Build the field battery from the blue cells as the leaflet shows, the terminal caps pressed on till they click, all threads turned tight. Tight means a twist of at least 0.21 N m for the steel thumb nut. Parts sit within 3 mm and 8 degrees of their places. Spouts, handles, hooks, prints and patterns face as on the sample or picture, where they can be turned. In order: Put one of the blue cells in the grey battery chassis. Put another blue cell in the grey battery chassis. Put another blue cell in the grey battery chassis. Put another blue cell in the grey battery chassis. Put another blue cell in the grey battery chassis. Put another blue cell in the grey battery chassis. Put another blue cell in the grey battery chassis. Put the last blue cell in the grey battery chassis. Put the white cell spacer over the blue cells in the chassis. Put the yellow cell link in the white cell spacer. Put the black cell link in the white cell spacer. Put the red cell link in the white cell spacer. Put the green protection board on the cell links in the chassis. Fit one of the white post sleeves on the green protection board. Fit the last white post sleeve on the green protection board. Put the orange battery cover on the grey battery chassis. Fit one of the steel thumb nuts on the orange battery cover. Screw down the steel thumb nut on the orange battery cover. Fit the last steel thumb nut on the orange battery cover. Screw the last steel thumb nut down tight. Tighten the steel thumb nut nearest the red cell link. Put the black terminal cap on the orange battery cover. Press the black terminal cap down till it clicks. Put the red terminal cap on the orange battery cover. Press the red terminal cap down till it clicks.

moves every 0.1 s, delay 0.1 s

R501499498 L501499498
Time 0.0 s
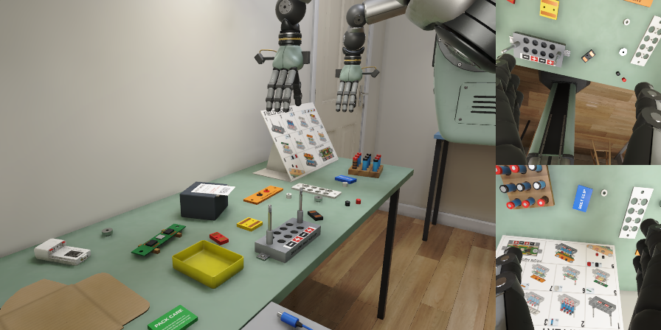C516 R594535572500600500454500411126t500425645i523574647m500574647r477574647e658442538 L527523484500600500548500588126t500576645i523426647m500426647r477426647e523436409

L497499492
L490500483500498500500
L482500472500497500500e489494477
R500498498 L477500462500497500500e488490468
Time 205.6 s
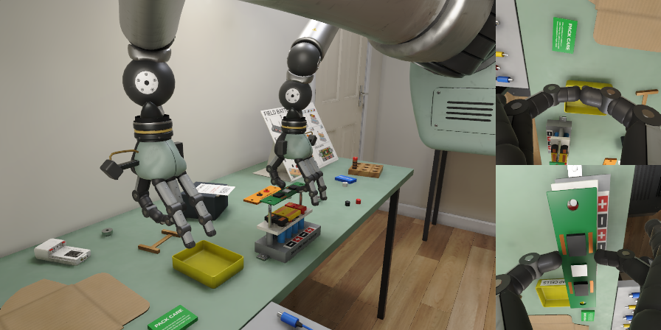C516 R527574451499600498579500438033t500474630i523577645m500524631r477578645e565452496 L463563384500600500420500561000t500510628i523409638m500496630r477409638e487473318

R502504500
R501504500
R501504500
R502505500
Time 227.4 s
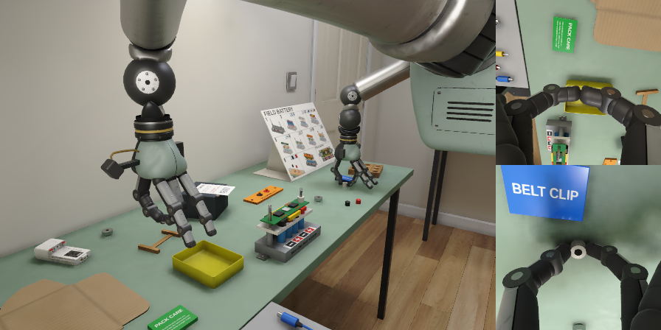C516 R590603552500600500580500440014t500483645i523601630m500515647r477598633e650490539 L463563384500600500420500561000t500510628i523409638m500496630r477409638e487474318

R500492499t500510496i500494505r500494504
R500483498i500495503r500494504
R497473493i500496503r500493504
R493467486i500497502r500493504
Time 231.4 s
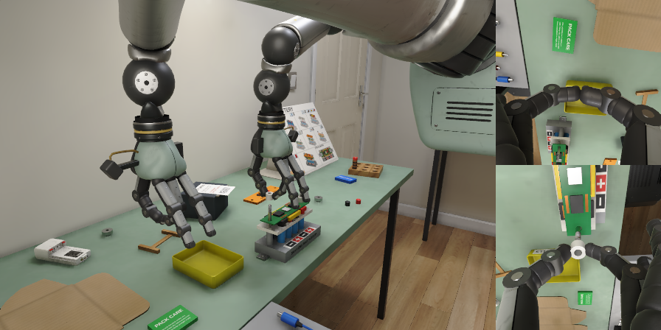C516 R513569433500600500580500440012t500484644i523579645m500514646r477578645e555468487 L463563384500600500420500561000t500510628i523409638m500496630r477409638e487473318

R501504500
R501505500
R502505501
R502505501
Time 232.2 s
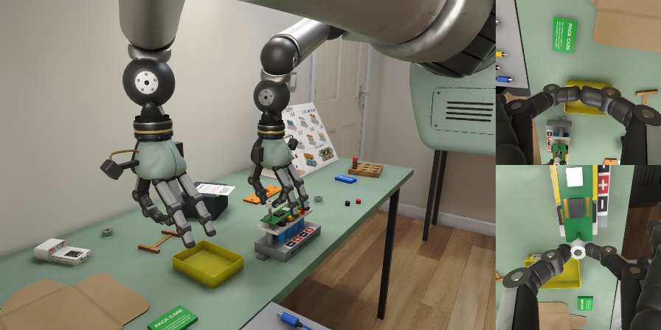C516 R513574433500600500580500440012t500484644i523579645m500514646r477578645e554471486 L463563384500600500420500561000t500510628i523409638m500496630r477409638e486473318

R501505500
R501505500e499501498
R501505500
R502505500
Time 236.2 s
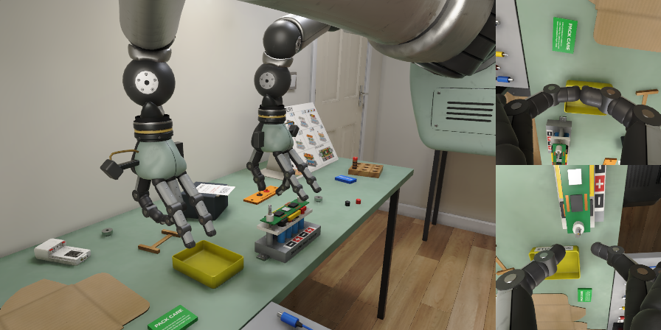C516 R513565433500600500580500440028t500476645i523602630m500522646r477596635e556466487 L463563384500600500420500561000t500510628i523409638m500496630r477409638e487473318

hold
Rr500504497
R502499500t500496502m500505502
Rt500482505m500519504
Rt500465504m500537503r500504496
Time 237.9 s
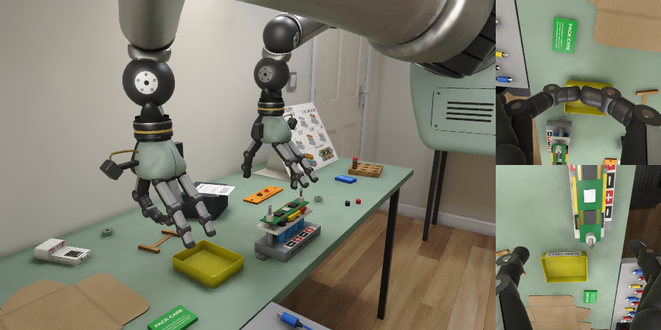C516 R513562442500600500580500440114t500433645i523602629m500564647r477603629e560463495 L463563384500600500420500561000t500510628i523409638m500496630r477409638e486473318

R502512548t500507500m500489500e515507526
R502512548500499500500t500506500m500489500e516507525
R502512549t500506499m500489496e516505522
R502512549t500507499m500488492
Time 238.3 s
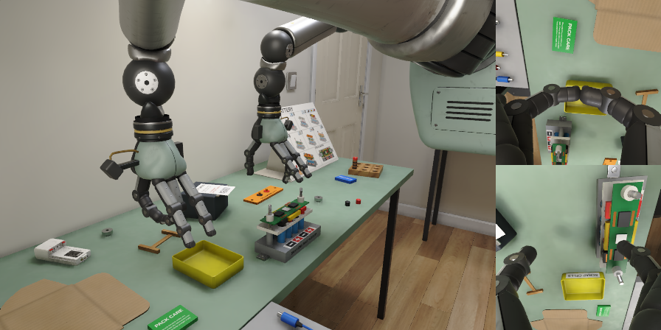C516 R514567463500600500580500440092t500442646i523602629m500551647r477603629e568465507 L463563384500600500420500561000t500510628i523409638m500496630r477409638e487473318

R502511548t500508499m500495496
R502512548t500509499m500496494
R501513548500499500500t500509496m500498496
R501512548t500510493
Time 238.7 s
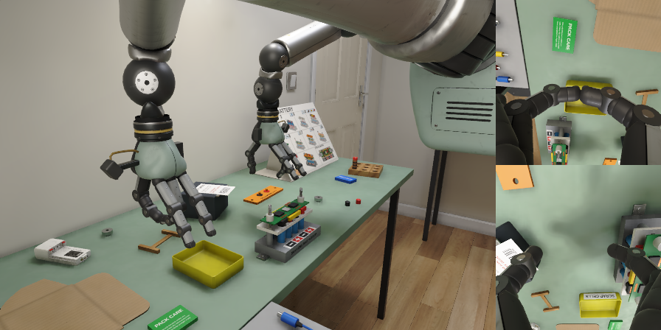C516 R514573484500600500580500441073t500449645i523602629m500539641r477603629e575467515 L463563384500600500420500561000t500510628i523409638m500496630r477409638e487473318

R502512548t500506496m500498500
R502512548t500503503i500498502m500494499r500497502
R502514547t500500499i500501500m500500499r500500501
R502517546t500503497m500500499
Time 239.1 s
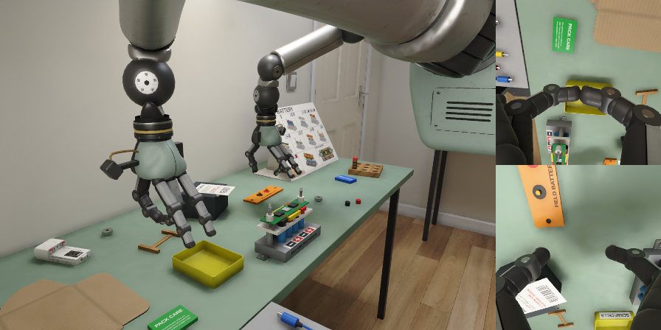C516 R514579508500600499581500441060t500459641i523602630m500536638r477602629e579471520 L463563384500600500420500561000t500510628i523409638m500496630r477409638e487473318

R502524541500499500500t500504497i500499500m500496499r500499501e500522504
R501529534t500501496i500501499m500502501r500501499e496529501
R502530524e496531501
R502525512501500501500i500503497e497525500
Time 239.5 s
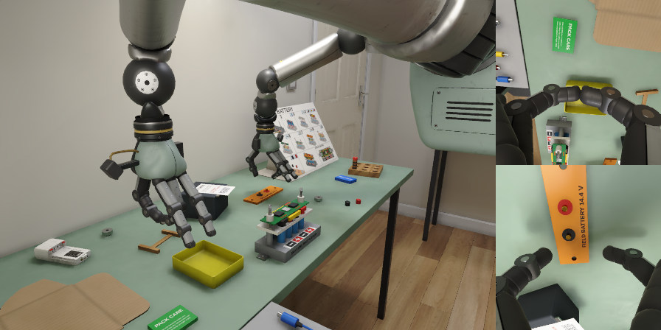C516 R515590527500600499582499442054t500462639i523600632m500533637r477601630e580480522 L463563384500600500420500561000t500510628i523409638m500496630r477409638e487474318

R502516504t500499498i500503497m500502500
R501505500t500500499
Ri500504497
hold
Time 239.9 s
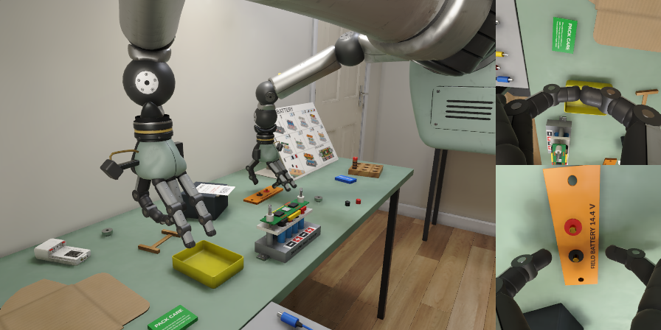C516 R515598530500600500582500442058t500462636i523600632m500537638r477603629e579487522 L463563384500600500420500561000t500510628i523409638m500496630r477409638e487473318

Ri500503497
R500504500i500501499
R499511499
R500515498
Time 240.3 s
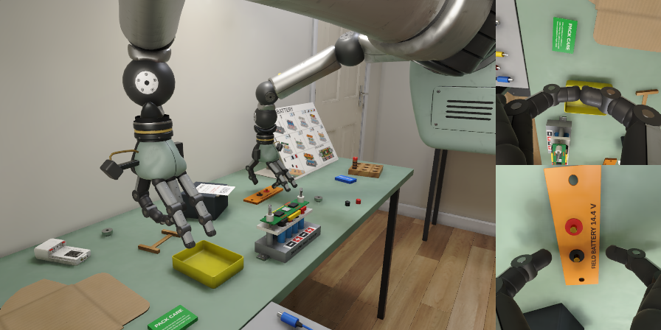C516 R514598530500600500582500442058t500462636i523603629m500537637r477603629e579488522 L463563384500600500420500561000t500510628i523409638m500496630r477409638e487473318

R501516498
R501512499
R501508500
R501504500
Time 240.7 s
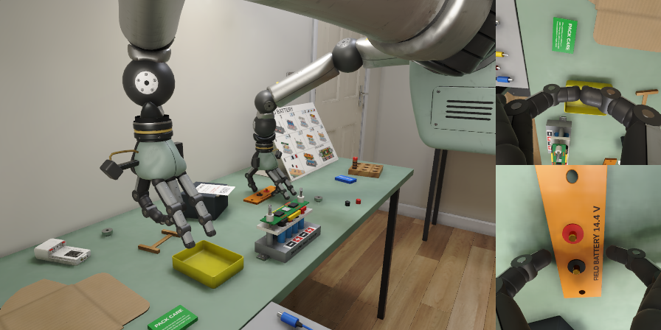C516 R514605529500600500582500442058t500462636i523603629m500537637r477603629e577492520 L463563384500600500420500561000t500510628i523409638m500496630r477409638e487473318

hold
hold
R502501500t500500499m500499499
R502502500t500504494m500496494
Rm500495494
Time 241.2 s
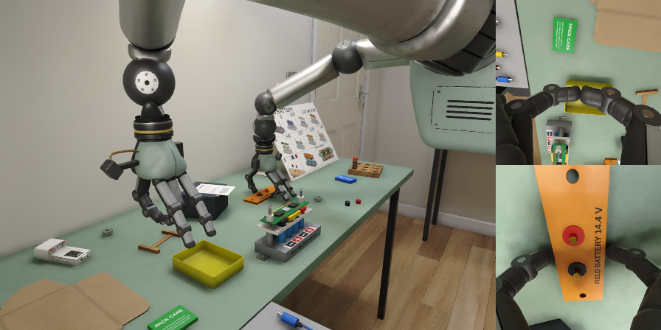C516 R514606529500600500582500442058t500462635i523603629m500537637r477603629e577493520 L463563384500600500420500561000t500510628i523409638m500496630r477409638e487473318

Rt500504495m500495495
Rt500502501i500499501m500497501r500500501
Rt500501503i500496504m500494501r500498502
Rt500501504i500495504r500496503
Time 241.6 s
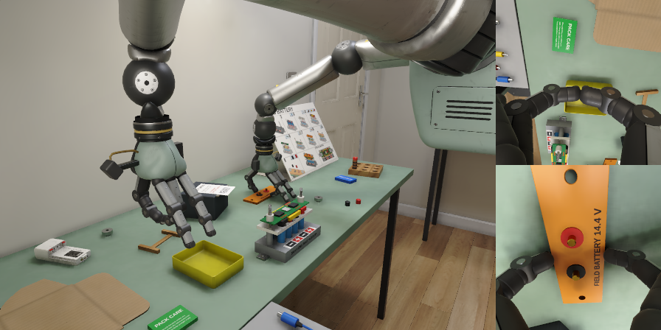C516 R514607529500600500582500442051t500465630i523603629m500534632r477603629e577493520 L463563384500600500420500561000t500510628i523409638m500496630r477409638e487473318

Rt500503501m500494498r500494505
R501499500i500497502r500495504
R501499500i500496503
R501498500t500504498m500496498r500496503
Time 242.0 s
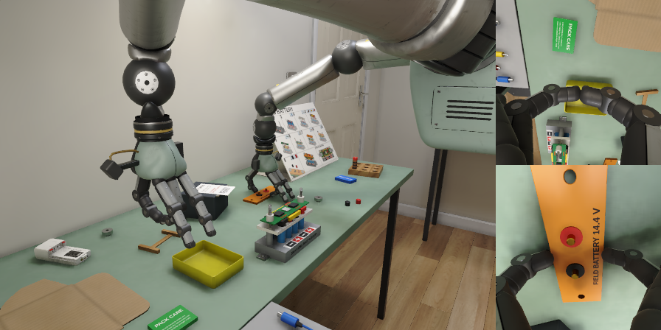C516 R514606529500600500582500442050t500465633i523598633m500532633r477598633e577493520 L463563384500600500420500561000t500510628i523409638m500496630r477409638e487473318

R502498500
R502497500
R501496500i500499501
R501496500t500503499m500496498
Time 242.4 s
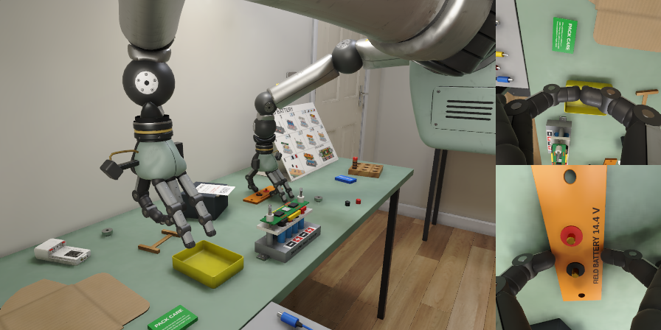C516 R514605529500600500582500442047t500466632i523595635m500531632r477594636e577493520 L463563384500600500420500561000t500510628i523409638m500496630r477409638e487473318

R501494500i500498501m500495498r500498501
R502492500t500504498i500497502m500494497r500497502
R502488499t500505498i500497502m500493497r500497502
R502478493t500506498i500497502m500492497r500497502
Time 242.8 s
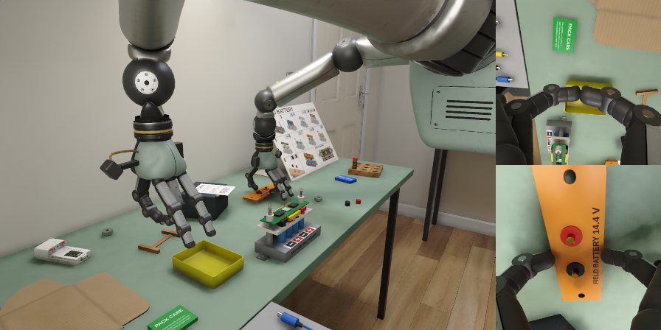C516 R514603529500600500581500442047t500466632i523593637m500531632r477593637e578491521 L463563384500600500420500561000t500510628i523409638m500496630r477409638e487473318

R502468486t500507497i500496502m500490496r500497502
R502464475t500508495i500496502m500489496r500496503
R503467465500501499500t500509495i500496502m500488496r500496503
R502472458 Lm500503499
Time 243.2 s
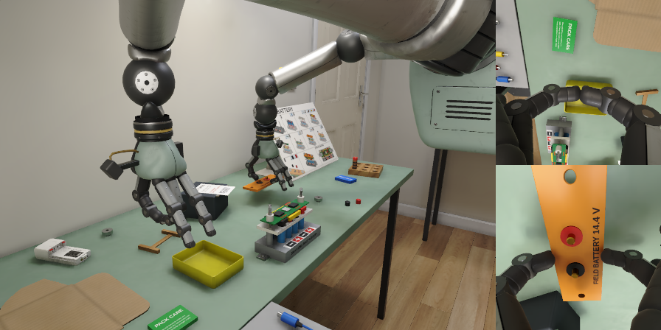C516 R514593525499600500581501442047t500466631i523589639m500531631r477590638e580483523 L463563384500600500420500561000t500510628i523409638m500496630r477409638e487473318

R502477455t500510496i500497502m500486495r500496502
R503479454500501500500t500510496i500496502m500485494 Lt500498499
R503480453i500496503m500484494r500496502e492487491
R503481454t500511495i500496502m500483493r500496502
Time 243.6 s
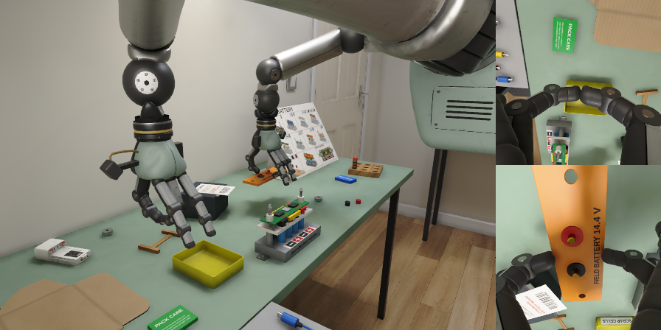C516 R514581504500600500581500441047t500466630i523585641m500531632r477585642e579477521 L463563384500600500420500561000t500510628i523409638m500496630r477409638e487473318

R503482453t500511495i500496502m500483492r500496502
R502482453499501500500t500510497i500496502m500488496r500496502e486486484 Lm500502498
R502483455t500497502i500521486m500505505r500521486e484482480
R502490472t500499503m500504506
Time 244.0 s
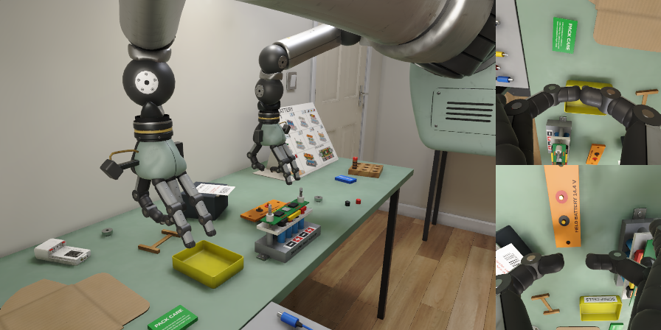C516 R515573483500600500580500440018t500477626i523580644m500513624r477581644e574471516 L463563384500600500420500561000t500510628i523409638m500496630r477409638e487473318

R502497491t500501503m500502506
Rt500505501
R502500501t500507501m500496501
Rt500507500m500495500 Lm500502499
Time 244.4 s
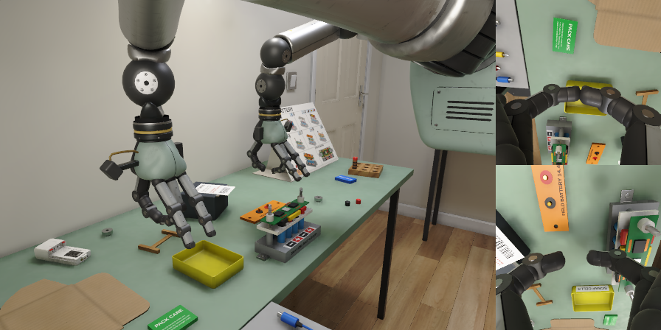C516 R515570476500600500580500440020t500478629i523601630m500515631r477602630e572468513 L463563384500600500420500561000t500510628i523409638m500496630r477409638e487473318

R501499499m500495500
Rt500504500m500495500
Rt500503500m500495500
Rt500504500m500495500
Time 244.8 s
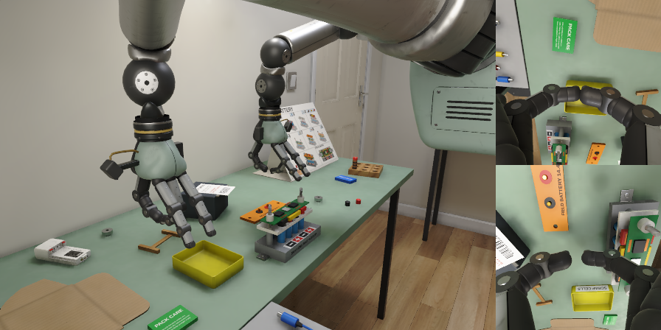C516 R515570475500600500580500440009t500484629i523602630m500510631r477602629e572469513 L463563384500600500420500561000t500510628i523409638m500496630r477409638e487473318

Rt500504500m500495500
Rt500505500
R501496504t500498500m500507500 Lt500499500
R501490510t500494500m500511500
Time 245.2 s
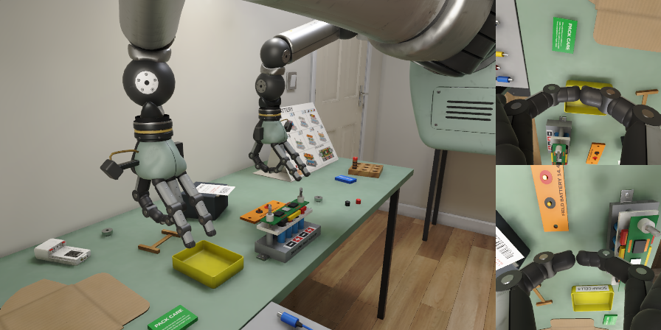C516 R515570476500600500580500440000t500487630i523602630m500506631r477602629e572469513 L463563384500600500420500561000t500510628i523409638m500496630r477409638e487473318

R501493520t500490500m500514500
R501507532500501500500t500488500m500513500 Lt500499499
R501522536500502500500t500487500m500513500
R501535531500502500500t500487500m500513500
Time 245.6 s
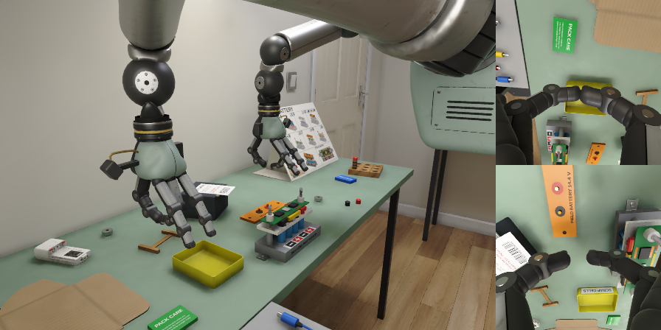C516 R515569484500600500580500440019t500481630i523602630m500518631r477602629e575468516 L463563384500600500420500561000t500510629i523409638m500496630r477409638e487473318

R500542522500502500500t500487502m500513502
R501546514t500488505m500512506
R501542507
R501532503t500495504e494518497
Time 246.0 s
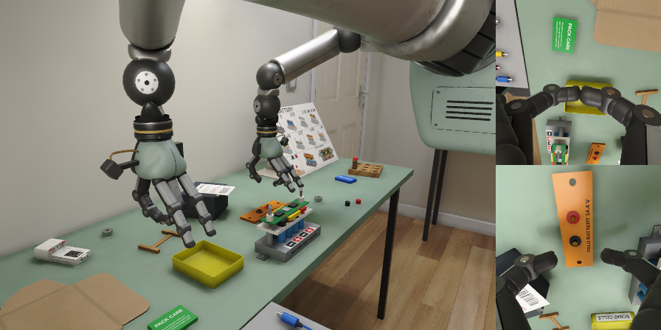C516 R515587495501600499578499437048t500467631i523602630m500533633r477602629e575479518 L463563384500600500420500561000t500510628i523409638m500496630r477409638e487473318

R502521501
R502509500
hold
hold
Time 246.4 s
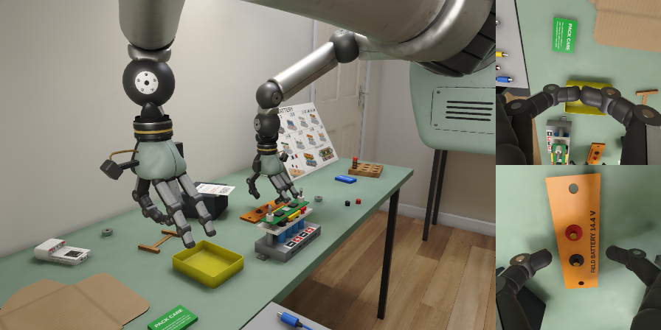C516 R515598495501600500578499437058t500462636i523602630m500537637r477602629e573485517 L463563384500600500420500561000t500510628i523409638m500496630r477409638e487473318

hold
R501506500500501501500t500499500
R500513500
R501515500
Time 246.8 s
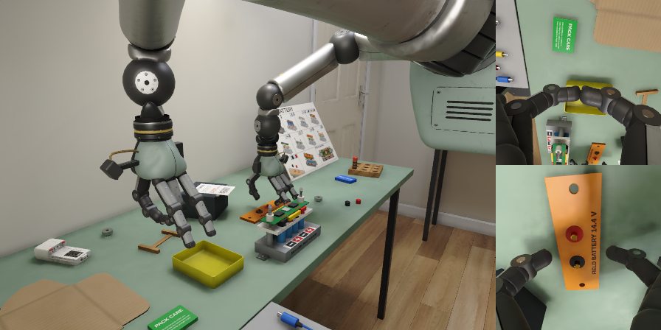C516 R515600495500600500577500437058t500462635i523602630m500537637r477602629e573486517 L463563384500600500420500561000t500510628i523409638m500496630r477409638e487473318

R501513499
R501510500
R501507500
hold
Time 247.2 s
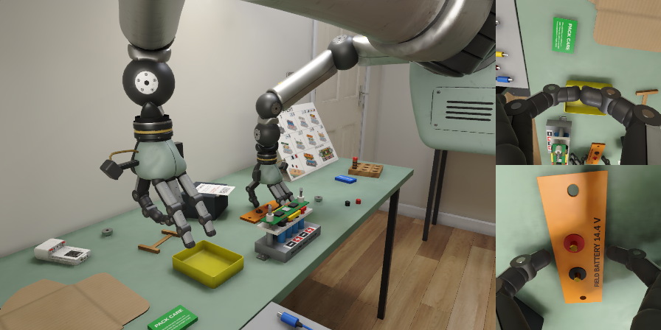C516 R514605495500600500577500437058t500461635i523602630m500537637r477602629e572490516 L463563384500600500420500561000t500510628i523409638m500496630r477409638e487473318

R502501500
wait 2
Rt500504495m500496495
R502501500t500505494m500495494
R501501500t500505494m500495494
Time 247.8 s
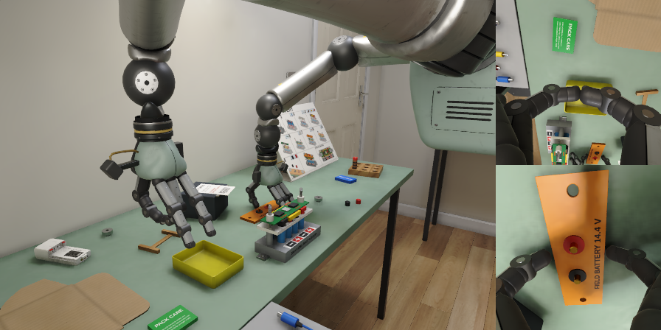C516 R514606495500600500577500437057t500462635i523602630m500536636r477602629e572491516 L463563384500600500420500561000t500510628i523409638m500496630r477409638e487473318

Rt500502498m500499500
Rt500501504i500498501m500494501r500499501
Ri500496503r500498502
Rt500502502i500495504m500494498r500497503
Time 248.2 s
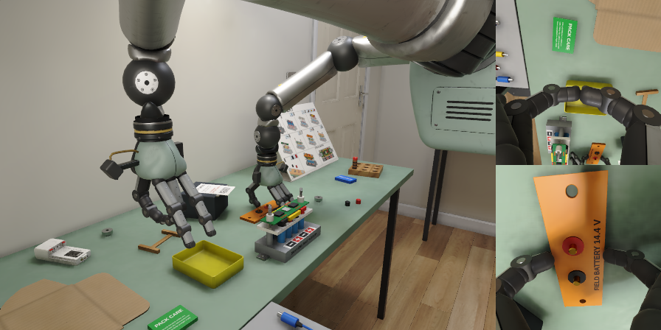C516 R514606495500600500577500437050t500465631i523601630m500532633r477602630e572491516 L463563384500600500420500561000t500510628i523409638m500496630r477409638e487473318

hold
R502500500t500503499r500498502
R502499500i500497502
Rr500499501
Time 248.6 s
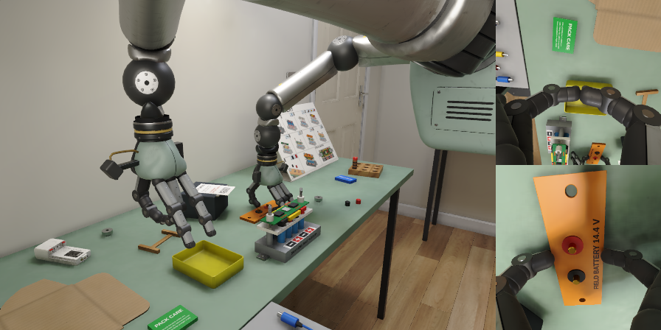C516 R514606495500600500577500437048t500465632i523597634m500531632r477599632e572491516 L463563384500600500420500561000t500510628i523409638m500496630r477409638e487473318

R501498500
R501497500
R501496500t500503499m500496498
R501495500t500504498i500500501m500494498
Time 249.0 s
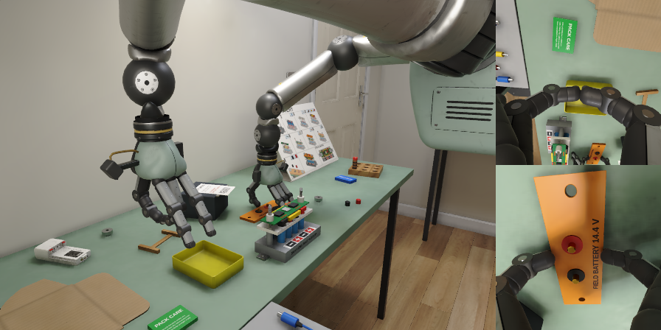C516 R514605495500600500577500437047t500466632i523595635m500531632r477599633e572490516 L463563384500600500420500561000t500510628i523409638m500496630r477409638e487473318

R501494500t500505496i500499501m500493498r500499501
R502488501t500506495i500497502m500492497r500498501
R502482501i500498501m500491497r500498502
R501480500t500507497i500497502m500490497r500498501
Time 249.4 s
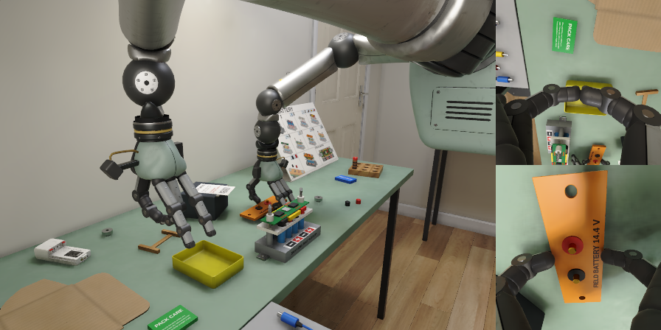C516 R514601495500600500577500437048t500466630i523593637m500531632r477597634e573489517 L463563384500600500420500561000t500510628i523409638m500496630r477409638e487473318

R501483499i500497502m500489496r500496503
R501489500
Rt500509497i500496502m500487495r500495504
hold
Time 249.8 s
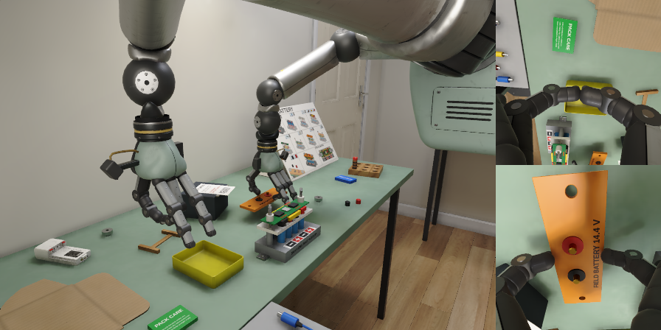C516 R514596495500600500577500437048t500466630i523590638m500531632r477593637e574484518 L463563384500600500420500561000t500510628i523409638m500496630r477409638e487473318

Ri500497502m500485494
R501498500t500510496i500497502m500484494r500499500 Lm500503499
R502489500
R502478498t500511496i500497502m500483493
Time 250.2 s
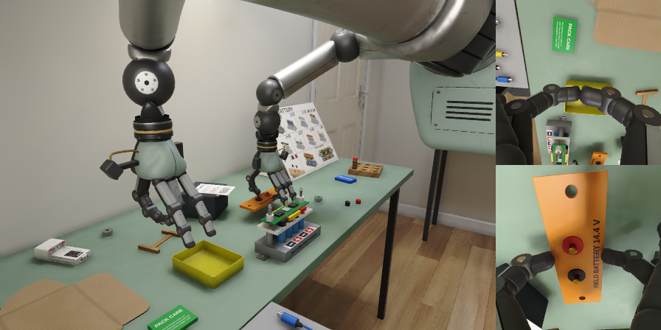C516 R514595495500600500577500437048t500466630i523587641m500531632r477590639e574484518 L463563384500600500420500561000t500510628i523409638m500496630r477409638e487473318

R502466495t500512496i500497502m500482493r500496502 Lt500498499
R503459490i500496502m500481492r500493504e502473498
R503457482501499500500
R504462473t500513495i500496502m500479491r500493504
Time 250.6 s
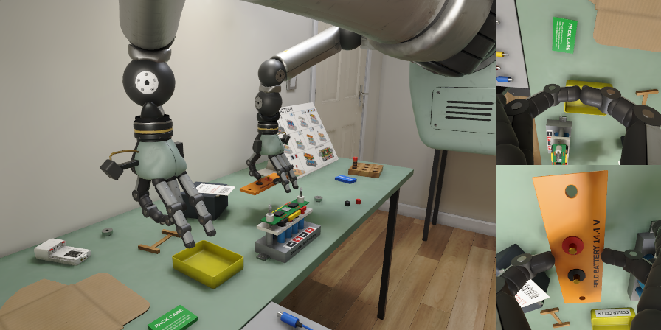C516 R515580492499600500578501437048t500466630i523583643m500531632r477586641e576476518 L463563384500600500420500561000t500510628i523409638m500496630r477409638e487473318

R504470465500499500500
R505479459t500514495i500497501r500495502
R505488456 Lm500502498
R505495458500499499500
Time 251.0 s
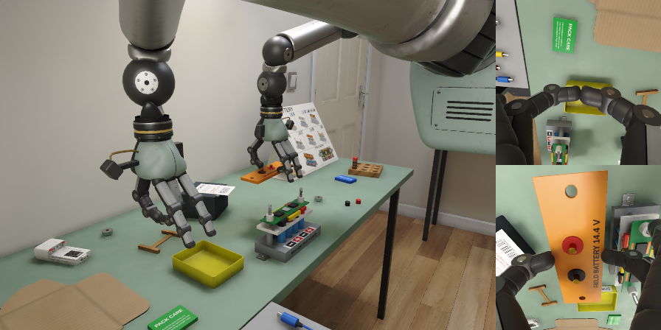C516 R516569478499600501578501438048t500466630i523580644m500531632r477581644e574468514 L463563384500600500420500561000t500510628i523409638m500496630r477409638e487473318

R505504469
R504510481 Lm500502499
R502508492 Lt500499500
R501502499
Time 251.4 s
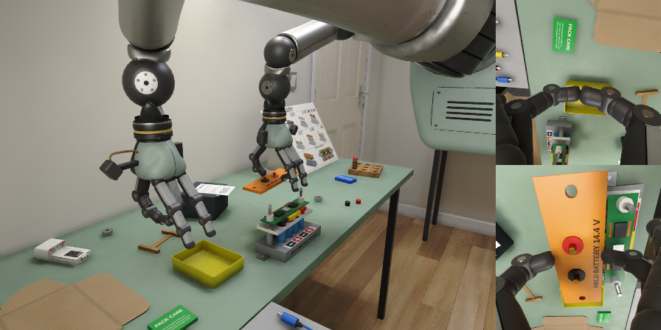C516 R517571464500600501579500439047t500466630i523578644m500531632r477579644e568470509 L463563384500600500420500561000t500510628i523409638m500496630r477409638e487473318

Ri500499501r500499501
Lt500499499
R502499499
R506499493499500501500
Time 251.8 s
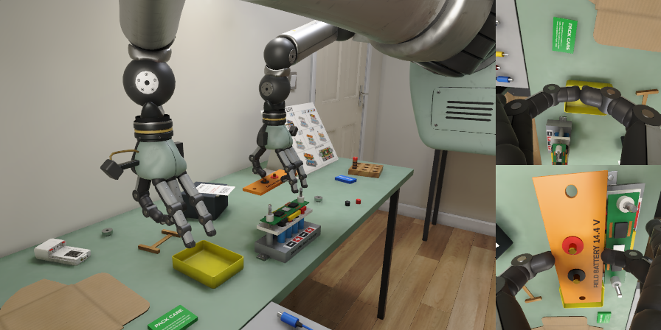C516 R517571464500600501579500439047t500466630i523578645m500531632r477578645e568470508 L463563384500600500420500561000t500510628i523409638m500495630r477409638e487473318

R510499486
R513499482499499501500
R514499481498499502500
R514500481
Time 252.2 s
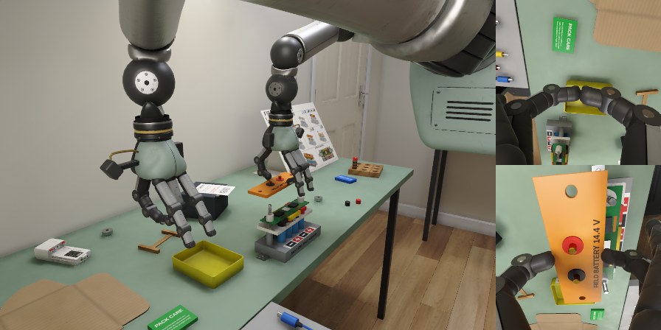C516 R520571459499600499579500439047t500466630i523578645m500531632r477578645e567471508 L463563384500600500420500561000t500510628i523409638m500495630r477409638e487473318

R513501482499500501500e496500495
R510502485499500501500
R507503490
R505503495499500500500
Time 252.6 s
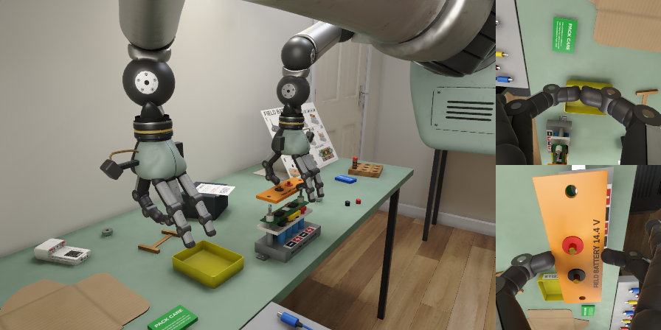C516 R525572450497600498579501439047t500466630i523578645m500531632r477578645e566471507 L463563384500600500420500561000t500510628i523409638m500495630r477409638e487473318

hold
R501499501
hold
hold
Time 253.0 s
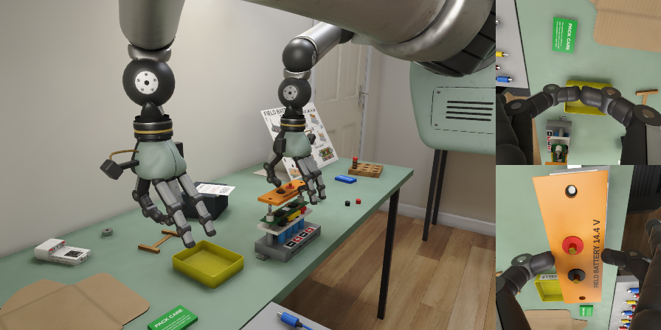C516 R526573449497600497579500439047t500466630i523578645m500531632r477578645e566472507 L463563384500600500420500561000t500510628i523409638m500495630r477409638e487473318

hold
R502500500
R501503501
R501505501 Lt500498500
R502505500
R502504500
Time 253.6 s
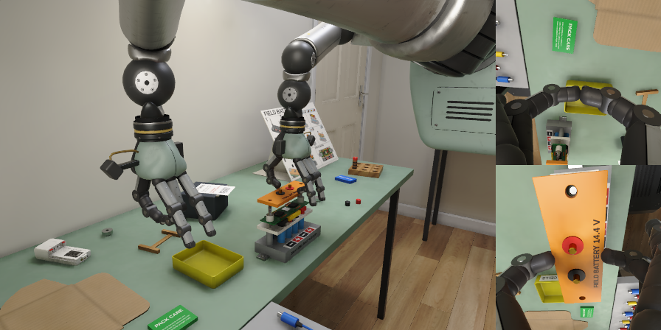C516 R526574450497600497579500439047t500466630i523578645m500531632r477578645e566473507 L463563384500600500420500561000t500510628i523409638m500495630r477409638e487473318

R501504500
R501505500 Lt500499499
R502505500
R502504501
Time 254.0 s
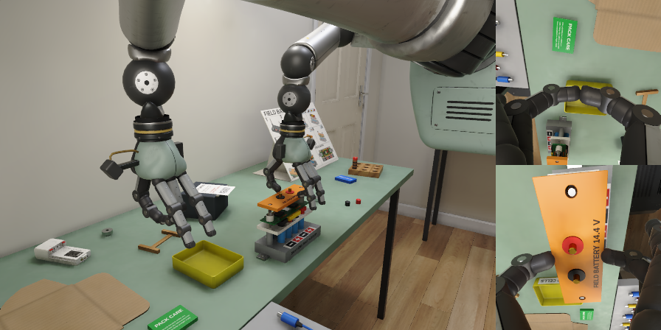C516 R526577449497600497579500439047t500466630i523578645m500531632r477578645e565475507 L463563384500600500420500561000t500510629i523409638m500495630r477409638e487473318

R501504501
R501505500
R502505500
R502505500
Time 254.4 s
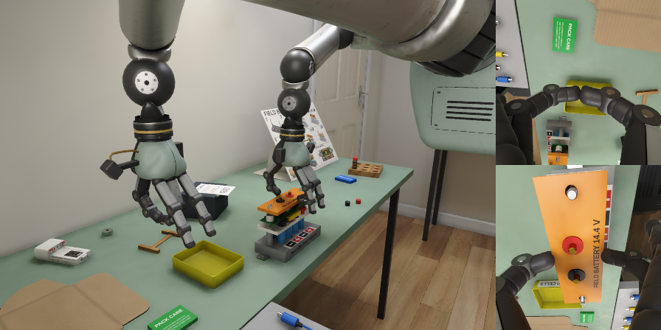C516 R526579450497600497579500439047t500466630i523578645m500531632r477578645e565476507 L463563384500600500420500561000t500510629i523409638m500495630r477409638e487473318

R501504500
R501503500
R502499500
hold
